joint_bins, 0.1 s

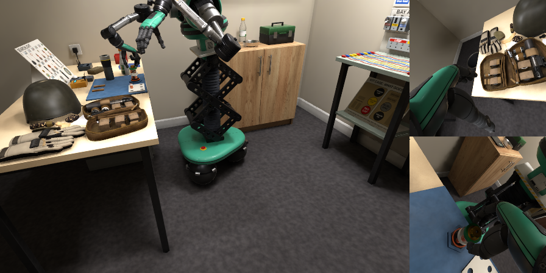R joints 97 0 -105 57 114 -110 -152, 463 -8 867, 0 1 -100, -88 -48 -1, 42, tips 16 18 124, 24 75 126, 6 76 125, -10 40 66, -22 39 59. L joints -13 54 57 133 54 -105 33, 346 478 1032, 0 1 -100, -85 -53 -1, 96, tips 15 12 123, 21 -106 124, 4 -106 125, -12 -107 122, -28 -104 102. Torso joints 230. Base. Camera 388 1541 1207, -19 -84 -51, -97 25 -5

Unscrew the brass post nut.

127 132 130 128 135 132 144 112 128 128 128 128 128 128 128 128 128 128 128 128 128 128 128 128 128 128 128 128 128 128 255 128 128 128 128 128 128 128 128 128 128 128 128 128 128 128 128 128 128 128
